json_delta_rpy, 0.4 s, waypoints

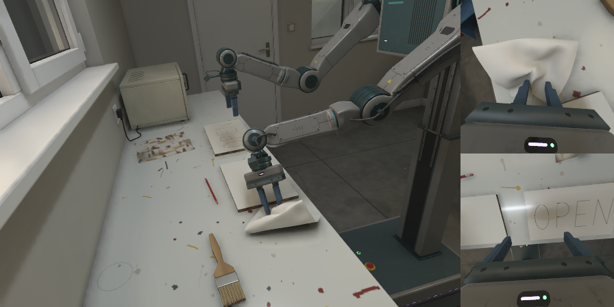R 724 -240 184, 0 0 -100, 0 -100 0, 110. L 730 245 24, -6 55 -84, 84 -42 -33, 32. Camera 949 892 565, -15 -88 -45, -97 22 -11

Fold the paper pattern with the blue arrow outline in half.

{"right": {"position": {"x": 0.8, "y": 0.3, "z": -0.5}}, "left": {"position": {"x": -6.5, "y": -2.9, "z": -4.4}, "rotation": {"roll": -3.0, "pitch": -1.8, "yaw": 12.9}, "grip": 0.36}}
